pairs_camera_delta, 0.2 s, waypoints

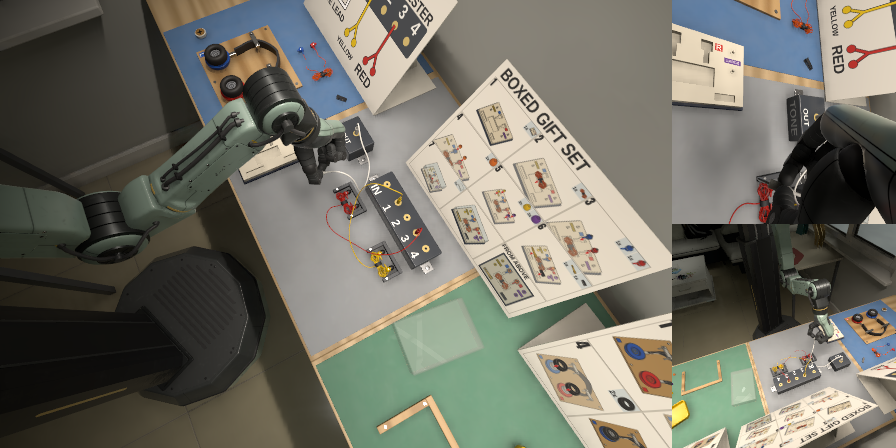R -26 -103 708, 16 68 71, 32 -72 61, 0, tips 23 43 128, 25 64 131, 8 54 76, -14 52 67. Camera 1532, 0 -29 -96

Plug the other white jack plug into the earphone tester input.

position x=+23 y=-8 z=-4 rotation rx=-2.2 ry=+8.4 rz=+4.2 thumb thumb_x=+1 thumb_y=+6 thumb_z=-3 index index_x=+1 index_y=-6 index_z=-3 middle middle_x=+0 middle_y=+0 middle_z=+0 ring ring_x=+0 ring_y=+0 ring_z=+0
